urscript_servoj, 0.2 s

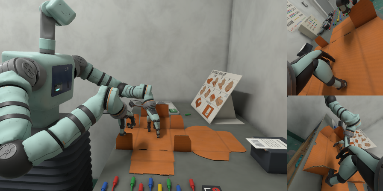R joints 30 48 -19 124 93 -85 9, 424 -143 71, 11 11 -99, 41 90 14, 24, tips 13 14 90, 13 65 91, 5 37 63. L joints 59 30 -50 92 75 -75 28, 518 -3 14, 0 1 -100, -57 82 0, 43, tips 11 -2 104, 13 -80 104, 5 -36 62. Torso joints 237. Base. Camera 540 -849 368, -8 98 -20, 100 8 0
servoj([0.5202, 0.8358, -0.3281, 2.1692, 1.6286, -1.4771, 0.1652]) # right
rq_move(178) # right
set_thumb([0.013, 0.014, 0.090]) # right
set_index([0.013, 0.065, 0.091]) # right
set_middle([0.005, 0.037, 0.063]) # right
servoj([1.0322, 0.5258, -0.8793, 1.6080, 1.3116, -1.3025, 0.4855]) # left
rq_move(118) # left
set_thumb([0.011, -0.002, 0.104]) # left
set_index([0.013, -0.080, 0.104]) # left
set_middle([0.005, -0.036, 0.062]) # left
set_torso([0.237])
set_base([0.000, 0.000, 0.0000])

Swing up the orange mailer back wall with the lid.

servoj([0.5663, 0.8706, -0.3514, 2.1520, 1.7023, -1.5215, 0.0536]) # right
rq_move(168) # right
set_thumb([0.013, 0.011, 0.090]) # right
set_index([0.013, 0.068, 0.091]) # right
servoj([1.0133, 0.5201, -0.8823, 1.5956, 1.2895, -1.2762, 0.4640]) # left
rq_move(130) # left
set_thumb([0.012, -0.006, 0.104]) # left
set_index([0.013, -0.082, 0.104]) # left
set_middle([0.005, -0.037, 0.062]) # left
set_base([0.000, 0.000, -0.0001])
